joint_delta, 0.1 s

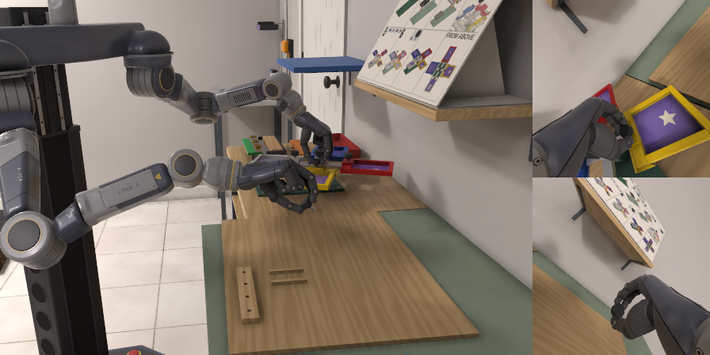R joints 23 43 -63 89 9 -31 22, 630 37 163, 63 29 -72, 56 47 68, 18, tips 16 29 124, 24 63 125, 6 61 125, -10 43 56, -22 42 51. L joints 95 66 -78 102 54 -71 21, 435 483 109, 0 0 -100, -94 -35 0, 15, tips 21 -31 124, 23 -65 125, 6 -57 124, -10 -43 56, -22 -42 50. Torso joints 536. Base. Camera 1069 -808 517, -50 81 -31, 85 52 -2

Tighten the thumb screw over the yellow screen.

R500500500500500500500485t501511497i499494498m500495498r499500500l500500500 L480491498522421452632485t489478491i498515495m500503499r499501500l500500500 B500500500
